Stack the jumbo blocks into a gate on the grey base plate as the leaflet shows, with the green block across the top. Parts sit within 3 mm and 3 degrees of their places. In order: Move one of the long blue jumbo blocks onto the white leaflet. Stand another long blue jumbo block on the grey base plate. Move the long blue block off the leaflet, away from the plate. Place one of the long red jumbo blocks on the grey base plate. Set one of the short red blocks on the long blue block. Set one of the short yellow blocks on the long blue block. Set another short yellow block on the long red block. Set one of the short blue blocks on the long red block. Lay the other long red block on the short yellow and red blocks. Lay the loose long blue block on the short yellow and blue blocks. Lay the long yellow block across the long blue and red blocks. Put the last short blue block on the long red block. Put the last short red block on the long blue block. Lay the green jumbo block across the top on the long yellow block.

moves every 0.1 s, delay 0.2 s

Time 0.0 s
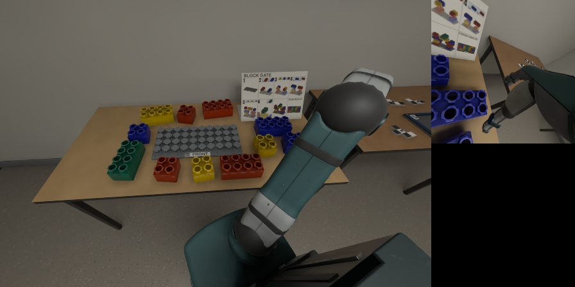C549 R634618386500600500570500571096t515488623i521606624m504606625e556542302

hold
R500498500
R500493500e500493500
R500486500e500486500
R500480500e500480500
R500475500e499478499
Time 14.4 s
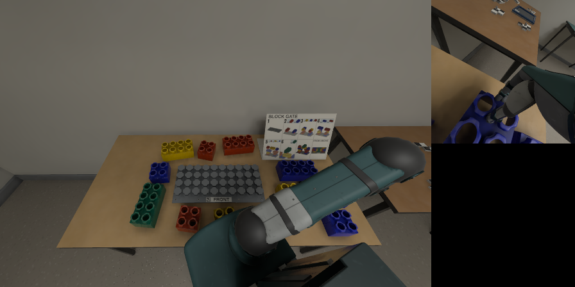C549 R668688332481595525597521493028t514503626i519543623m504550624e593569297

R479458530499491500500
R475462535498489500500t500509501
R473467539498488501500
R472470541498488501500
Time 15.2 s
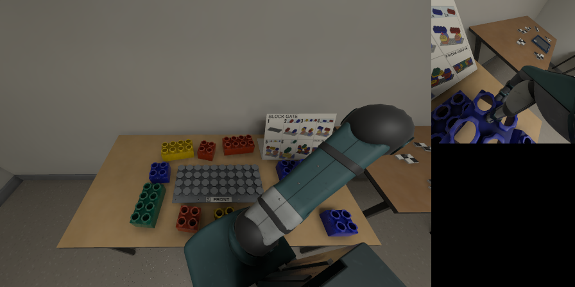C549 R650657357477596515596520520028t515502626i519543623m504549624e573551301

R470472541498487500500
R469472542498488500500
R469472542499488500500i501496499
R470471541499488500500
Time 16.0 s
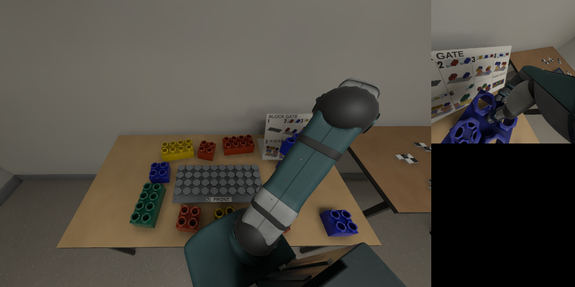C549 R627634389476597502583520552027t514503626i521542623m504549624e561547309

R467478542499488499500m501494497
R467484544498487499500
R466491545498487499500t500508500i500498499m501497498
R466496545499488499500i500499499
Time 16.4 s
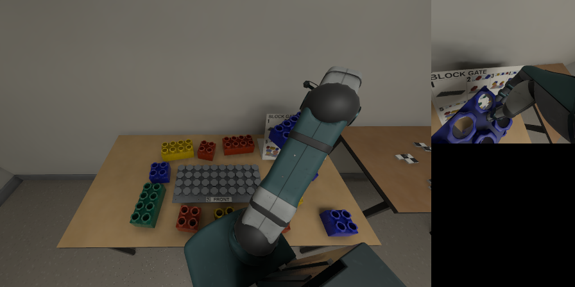C549 R615623406478597496573519565023t515506626i520540622m504547624e557549315

R467499542499489499500t500487498i501510504m499507504
R471499538499490499500t500498498
R479499528500493499500t500512498
R489500514t500525499i500503501
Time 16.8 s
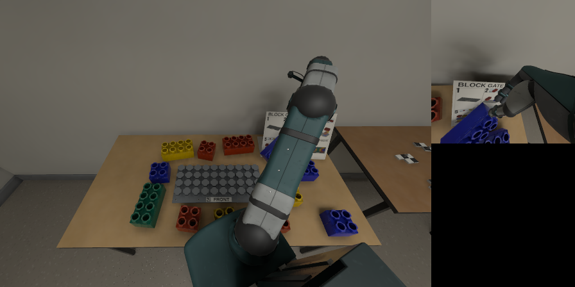C549 R601621423480598490560520577018t515510626i520542622m505546623e555557326

Rt500518499
Rt500512500
R500500500500500500500t500508500
Rt500507500
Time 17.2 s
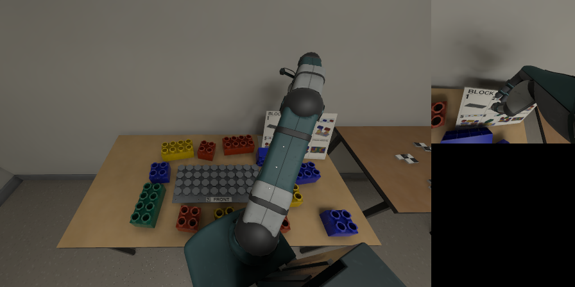C549 R596621431482598488556520581008t515527625i521550626m504550626e554561331

Rt500507500
R503499496500501500500t500493500i500515500m500513500
R507498488501504501500t500479500i500528501m500524500
R513503480501507501500t500468500i500536500m500535500
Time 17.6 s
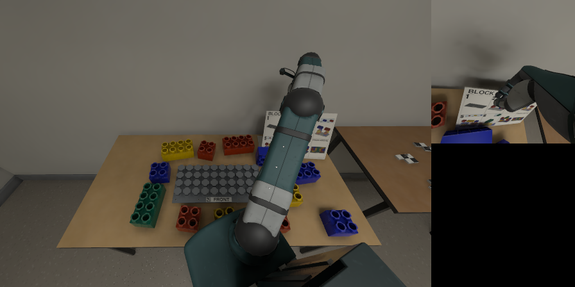C549 R596621431482598488555520581000t515536625i521550626m504550626e554561331

R517514473501509502500t500464499i500536499m501535500
R520526469501510502500t500473499i500528498m501526501
R522531467502511502500t500483498m500520499
R523533465502512502500t500493498i500507498
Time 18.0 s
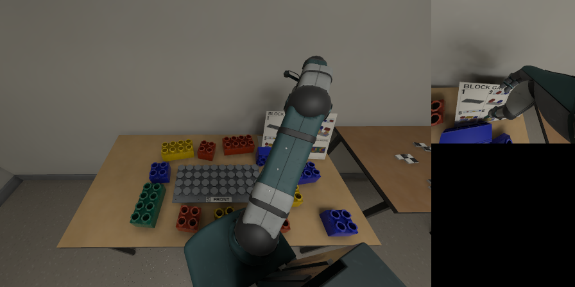C549 R601623424479597491562520576067t515505626i521589627m504586626e555556326

R523533464502512502500
R524533464502512502500
R524533464502512502500
R524533464502513502500
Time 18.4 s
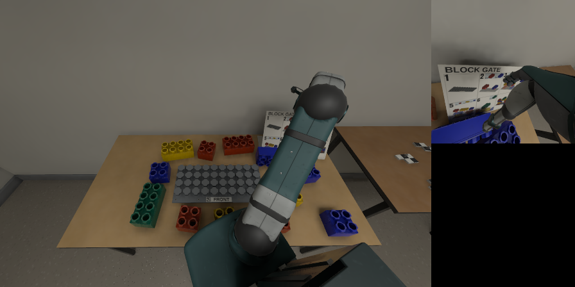C549 R608635411476597497572520566096t515489623i521605624m504605626e557552319

R524534464502513502500
R524534463502512502500
R524533463502512501500
R524533463502513501500
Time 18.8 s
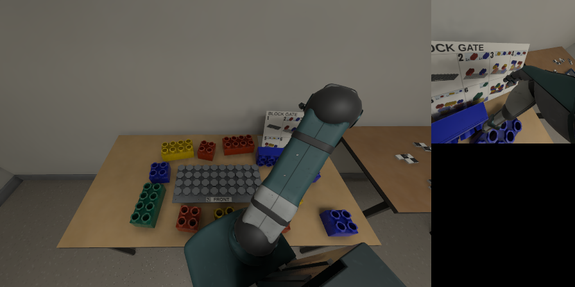C549 R619650395473596506584520551096t515488623i521606624m504606625e561551315

R523533464502513502500
R522533465502513502500
R521529467502512501500
R518524472502510501500
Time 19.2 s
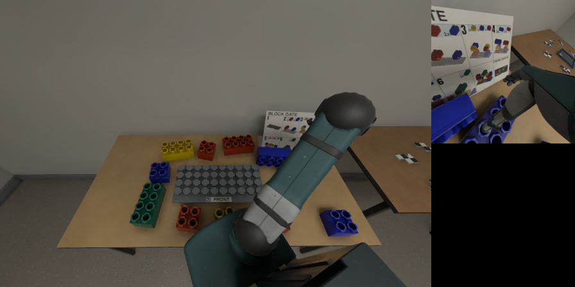C549 R628664381473595514591521535096t515488623i521606624m504606625e568553313

R514518479501507500500
R509512486501504500500
R504505493500502500500
hold
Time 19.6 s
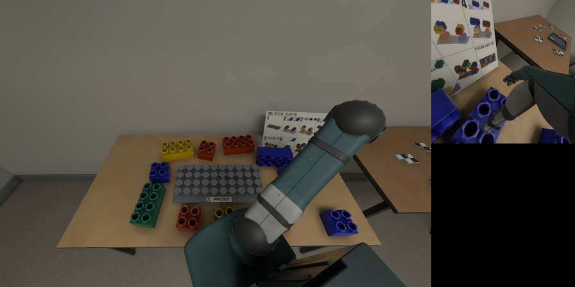C549 R635675370474594520595522522096t515488623i521606624m504606625e574557311

hold
hold
hold
R500500500
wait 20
R500511500
R500523500
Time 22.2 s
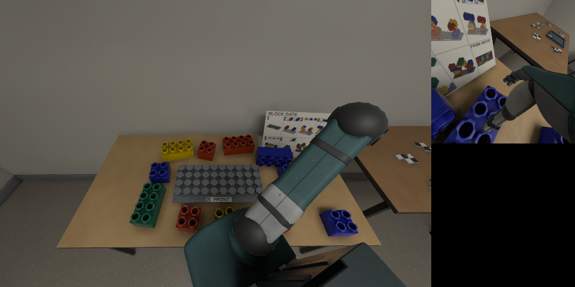C549 R636676368474594521595522520096t515488623i521606624m504606625e575557311

R500535500
R500539500
R500535500
R500527500
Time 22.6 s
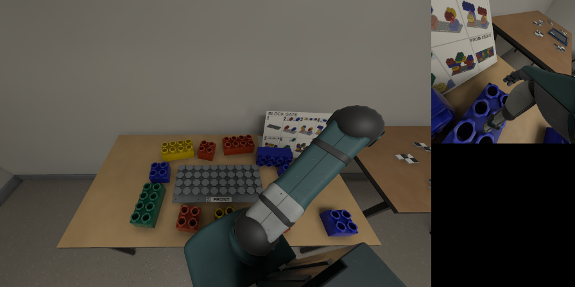C549 R636684368474594520595522520096t515488623i521606624m504606625e578562313

R500515499
hold
hold
hold
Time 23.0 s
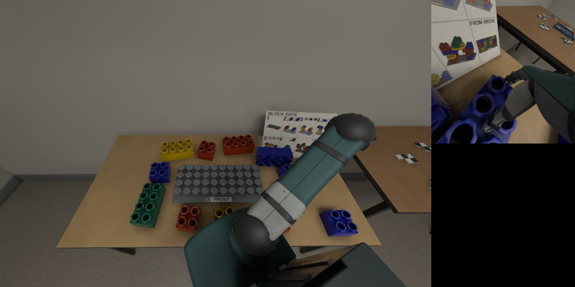C549 R636696368474594520595522520096t515488623i521606624m504606625e582569316

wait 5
Rt500502501i500499501m500499500
Rt500510501i500490501m500495500
hold
Rm500495500
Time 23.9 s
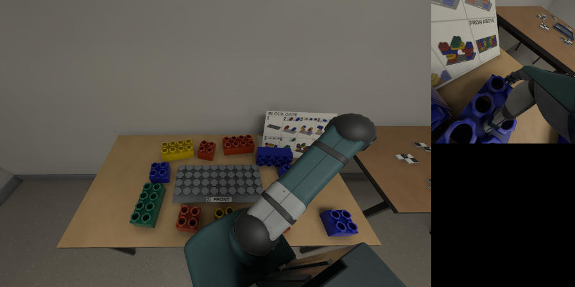C549 R636696368474594521595522520096t515489623i521605624m504605625e582569316

Rt500499500i500500501m500495500
Ri500500501m500495500
Rm500495500
Rt499504501m500499500
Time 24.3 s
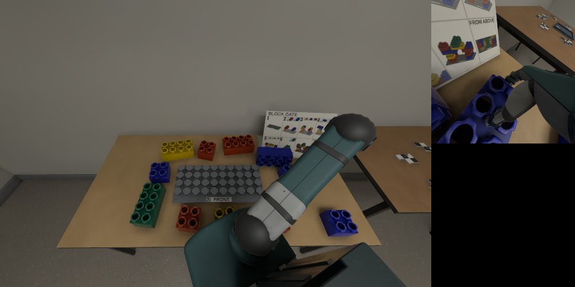C549 R636696368474594521595522520088t516495624i521598625m504599625e582569316

Rt500511502i500496501m500498501
Rt500517501i500491501m500496500
Rt500519501i500489501m500493500
R500494501i500489501m500492500
R499482501i500488501
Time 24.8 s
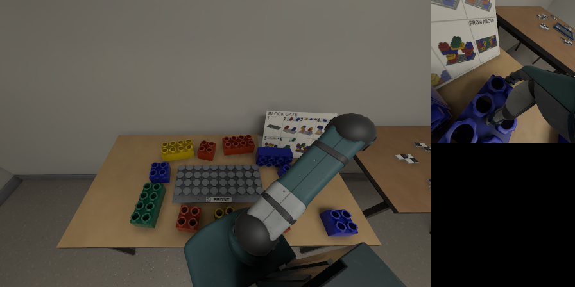C549 R636696368474594521595522520083t516499625i521597626m504598625e582569316

R499468501
R499458500t501516501
R499451501
R499447502
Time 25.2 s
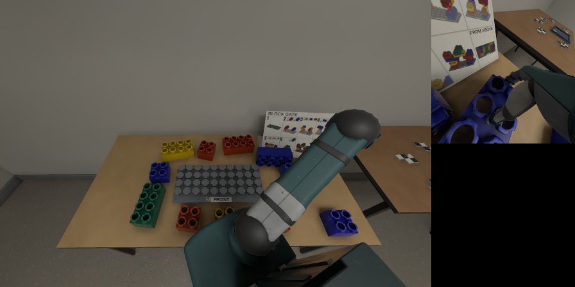C549 R636689368474594521596522520083t515499625i521597625m504597625e580565314

R494447509499497500500
R488450518498493500500
R483455528498490500500
R479459534498488499500
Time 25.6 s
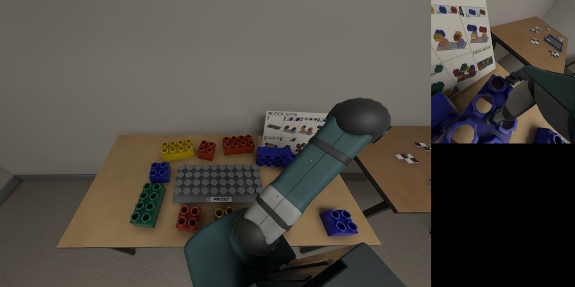C549 R635668370474594520595521522083t515499625i521597625m504597625e571553309

R476462536498487499500
R476463537497486499500
R475463538497486499500
R475463538498487499500t502516501i499488502
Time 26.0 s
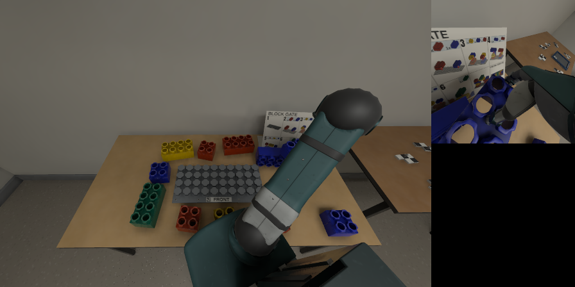C549 R626649383473596512590520539083t515499625i521597625m504597625e563548309

R475463538498487499500
R475463538498487499500
R474465539498487498500
R473468540498487498500
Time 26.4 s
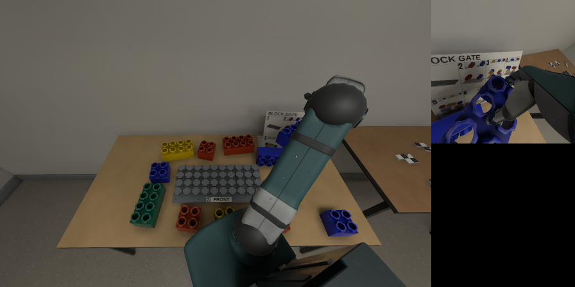C549 R617634398474596503581520555083t516499625i521597626m504597625e558547312

R471475542498486498500
R469485545498485498500
R469493545498485498500
R471497542498486498500
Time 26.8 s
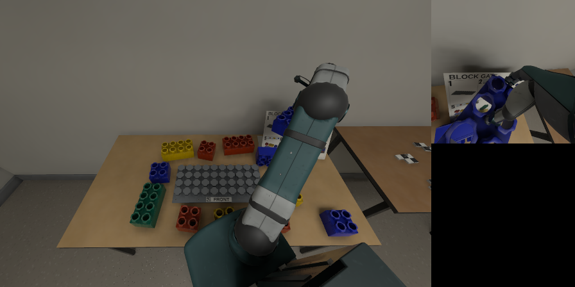C549 R606622415477597495569520569083t516499625i521597626m504597625e555550318

R476498535499489498500
R482498526499492499500
R488498516500495499500
hold
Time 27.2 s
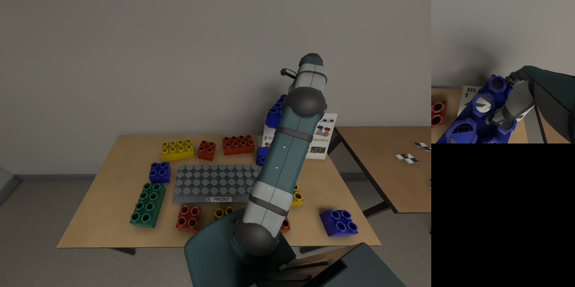C549 R596621430482598489556520581083t516499625i521597626m504597625e554559330

hold
R499499500
hold
B497500503
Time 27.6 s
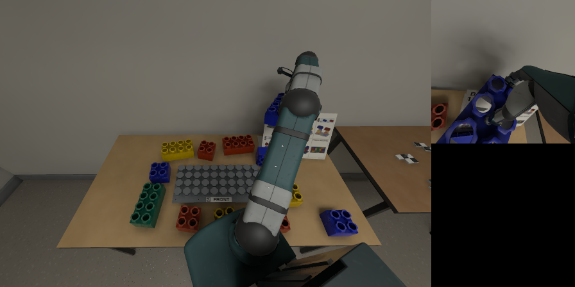C549 R594620433483598488554519582082t516499625i521597626m504597625e554562333

B489500511
B478500523
R499498498 B466499535
Rt499516501 B456498546
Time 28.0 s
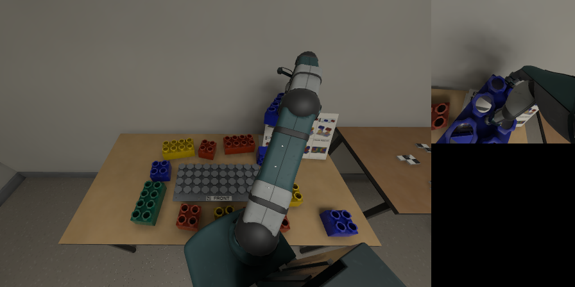C549 R594621433483598488554519582082t516499625i521597626m504597625e554562333

R499499499 B448497555
B441497561
R500499499 B435496565
R500499499 B432496569
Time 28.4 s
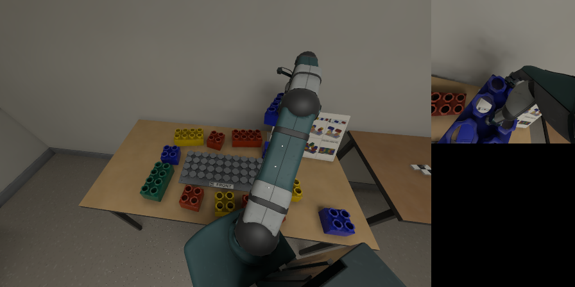C549 R594620433483598488554519582082t515499625i521597626m504597625e554562335

B431495572
B431496571
R499500501 B434496567
B439496562
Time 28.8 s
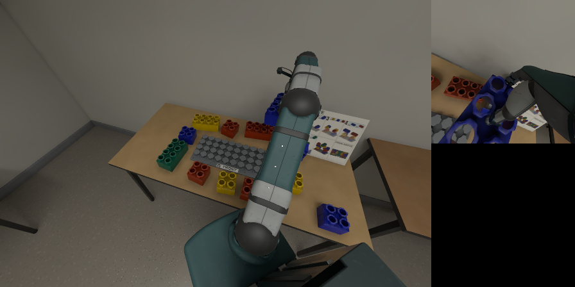C549 R594620433483598489554519582082t515499625i521597626m504597625e554562333

R499500501 B445497557
R500500501499500500500 B453498547
B463498537
R500500501t502516501 B474499527
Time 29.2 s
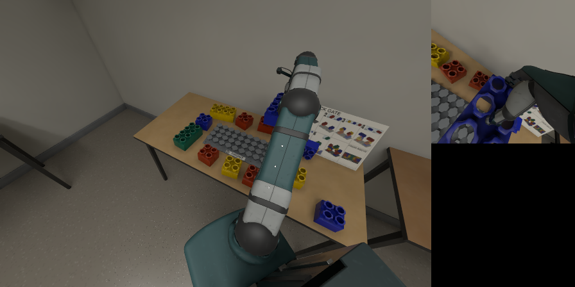C549 R593620433483598489553519582082t515499625i521597626m504597625e554562333

B485499514
R501500500
hold
hold
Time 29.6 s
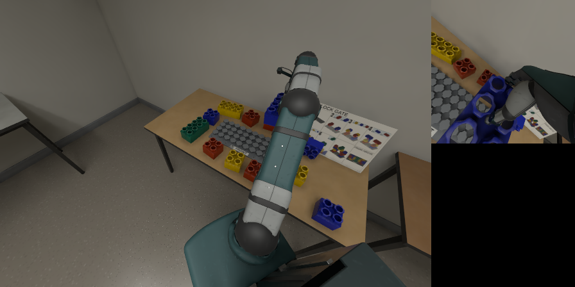C549 R594620433483598488553519582082t516499625i521597626m504597626e553562333

hold
hold
hold
R500510500 B500500500
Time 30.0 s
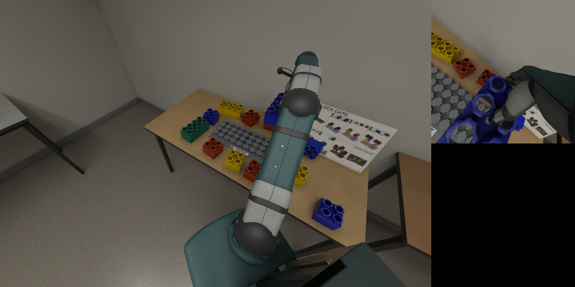C549 R594620433483598488554519582082t516499625i521597626m504597626e554562333

R500521500
R500533500
R500540500
R500547500
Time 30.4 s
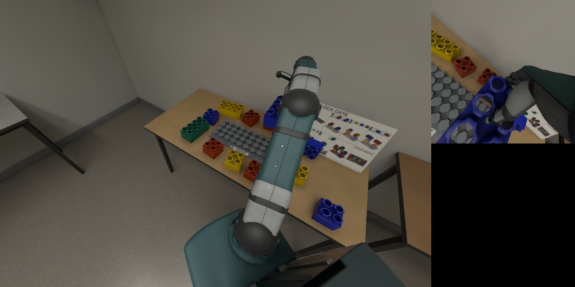C549 R594625433483598488554520582082t516499625i521597626m504597626e554563333

R500550500
R501551501
R500551500t499516501
R500551500
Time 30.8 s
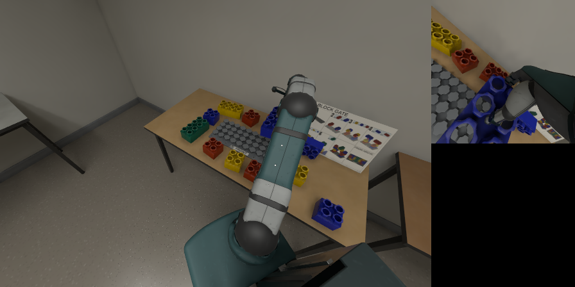C549 R594644433483598488553520582082t516499625i521597626m504597626e555566335

R500550500
R500547500
R501542500
R500532500
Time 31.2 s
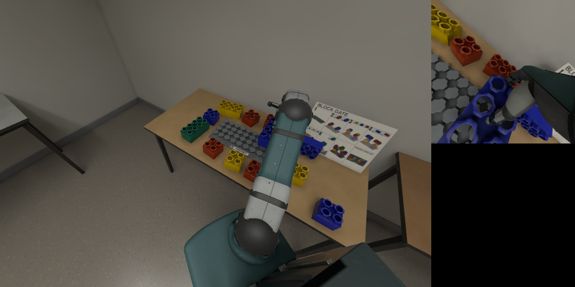C549 R594668434482598488553520582082t515499625i521597626m504597626e557574340

R500522500
R500511500
R500504500
hold
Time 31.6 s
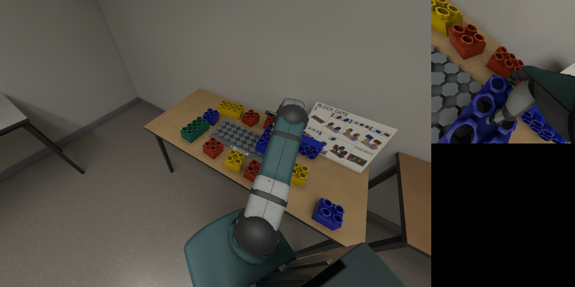C549 R594680434483598488553520582082t515499625i521597626m504597626e559581343

Rt501516501
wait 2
R501509499499501501500
R501518499499502501500
R500519499499502501500
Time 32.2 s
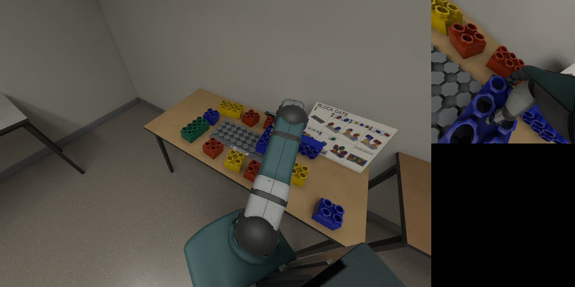C549 R594681434483598488554519582082t515499625i521597626m504597626e559582344

R500511500
R500508500
R500508500
R502509499499499500500
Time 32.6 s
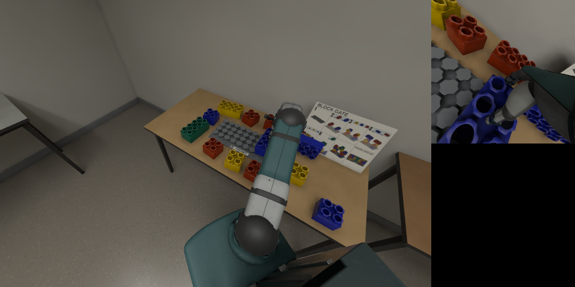C549 R594688433481597488555521581082t515499625i521597626m504597626e560586345

R503510498499498499500
R504510498499498499500
R504508498498498500500
R503505498t502515501
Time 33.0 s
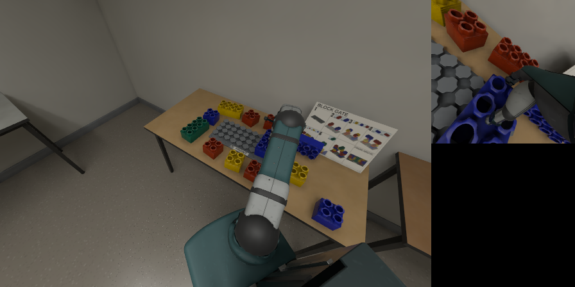C549 R595692433482597487554521582082t515499625i521597626m504597626e560589346

R502504498499499500500
hold
hold
hold
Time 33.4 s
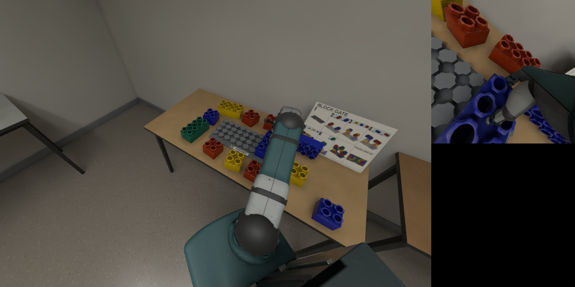C549 R596694433483597485552522582082t514499625i521597626m504597626e561591346

R501501499
R502501498
hold
Rt504516501
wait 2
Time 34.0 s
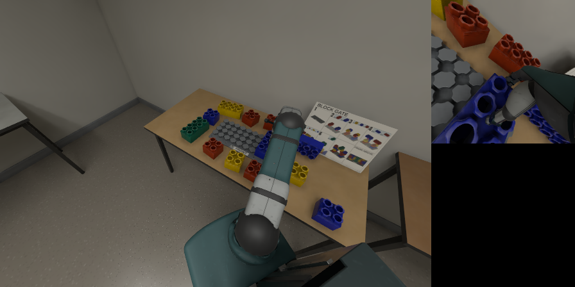C549 R597694433483598486552521583082t515499625i521597626m504597626e561591346

Rt502508501i499494501m500496500
Rt499500500i500499500m500499500
Rt500498500i500502500m500502500
Rt500496500m500504500
R501500499500501500500t501491499i500504500m500509500
Rt501490498i500507498
Rt500494499
Ri500503499
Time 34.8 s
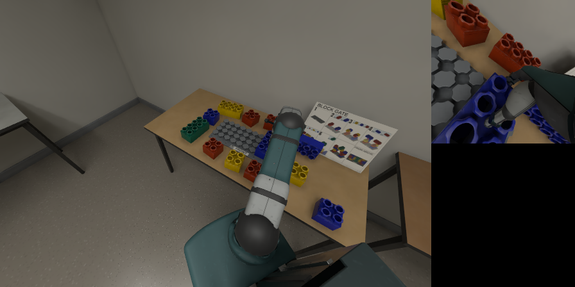C549 R597694432483597485553522582093t515493624i521601626m504602626e561591346

hold
hold
R500494500
R500484500
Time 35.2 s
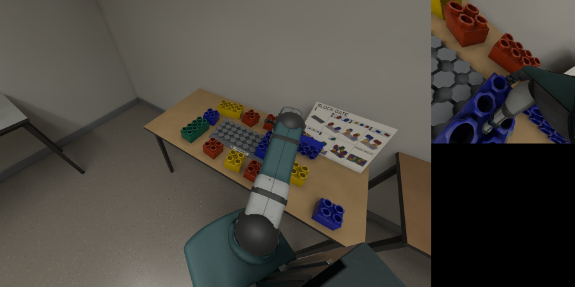C549 R597694432483597485553522582096t515487623i521606624m504607626e561591346

R502472499
R505463499
R516464496501501499500
R531472493503502497500
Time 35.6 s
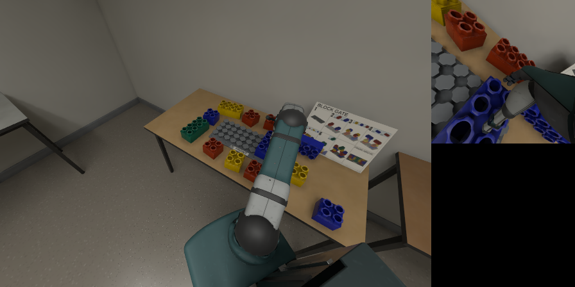C549 R597686432483597486553521582096t515487623i521606624m504607626e561587345

R543482490505503495500
R549489490505503495500
R551493489505503494500
R551494489504503494500
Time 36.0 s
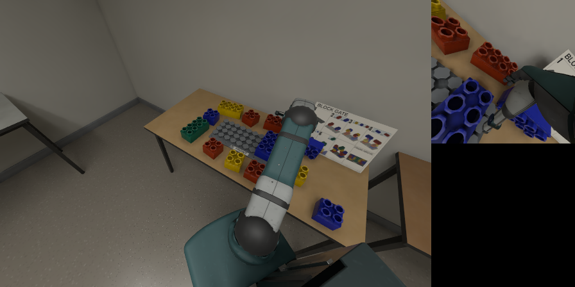C549 R611675429488599491556515581096t515487623i521606624m504607626e564580340

R549494489504503494500
R545495489504503494500
R538496491503502495500
R529496493502502496500
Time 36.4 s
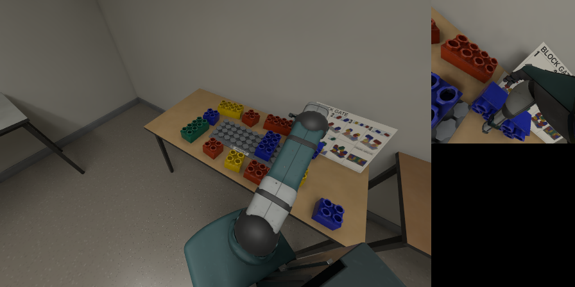C549 R632673425495600497561505579096t515487623i521606624m504607626e571583337

R518497496502501497500
hold
R502500499
hold
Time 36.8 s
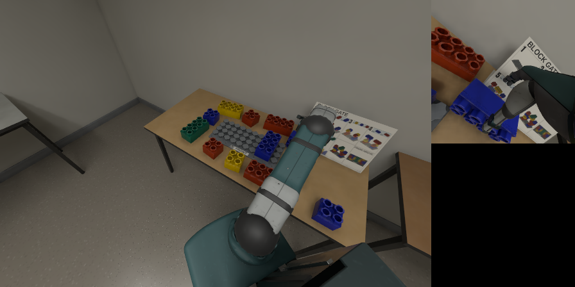C549 R642672423500600500563500578096t515487623i521606624m504607626e576585335

hold
hold
R500500500
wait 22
R500511500
R499523500
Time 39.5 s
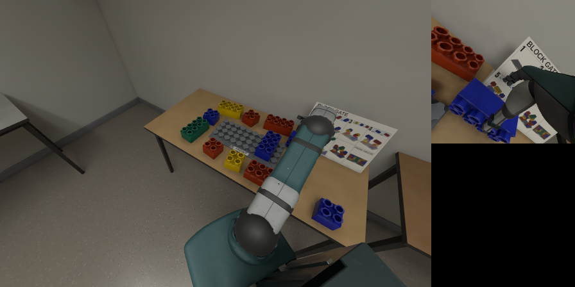C549 R643672423501600500563499578096t515487623i521606624m504607626e576585334

R499534500
R499538500
R500536500
R500527500
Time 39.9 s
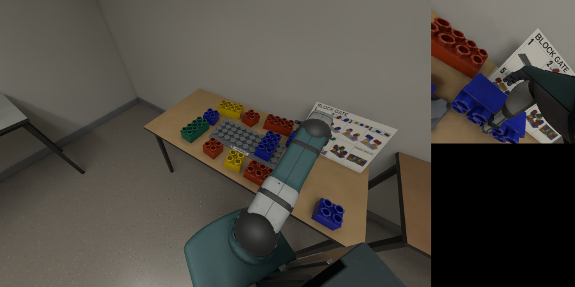C549 R642682423500600500563500578096t515487623i521606624m504607626e577589336

R500515500
hold
hold
hold
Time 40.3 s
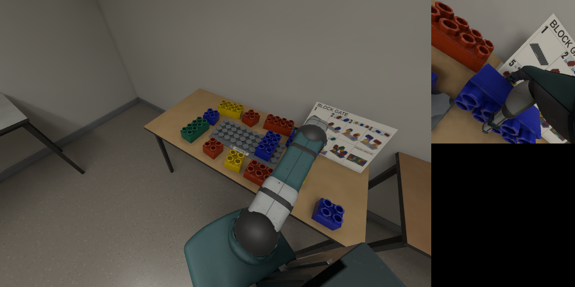C549 R642692423500600500563499578096t515487623i521606624m504607626e578597337

Rt500503501i500498501m500498500
Rt500509502i500491502m500495500
Ri500491501m500495500
Rt500506500m500496500
Rt500504500i500497500m500496500
